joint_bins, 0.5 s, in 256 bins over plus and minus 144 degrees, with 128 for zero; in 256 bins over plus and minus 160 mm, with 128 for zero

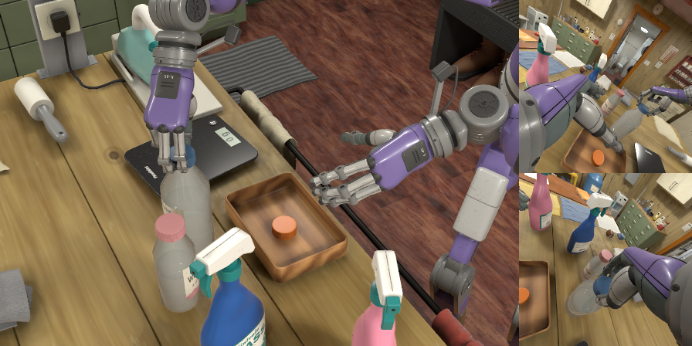R joints 127 60 -117 64 120 -50 -30, 597 -416 202, -1 -1 -100, 91 40 -1, 34, tips 14 22 124, 25 71 125, 6 72 124, -10 44 55. L joints 89 15 -85 107 8 -55 143, 498 -203 223, 16 -89 -42, -98 -17 0, 96, tips 15 12 123, 21 -106 124, 4 -106 125, -12 -107 122. Torso joints 477. Camera 1203 178 917, -60 -44 -67, -58 81 -2

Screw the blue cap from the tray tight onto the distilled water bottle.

133 128 124 143 89 123 196 52 129 128 129 128 128 128 128 128 128 128 128 128 129 128 128 128 128 128 128 255 128 128 128 128 128 128 128 128 128 128 128 128 126
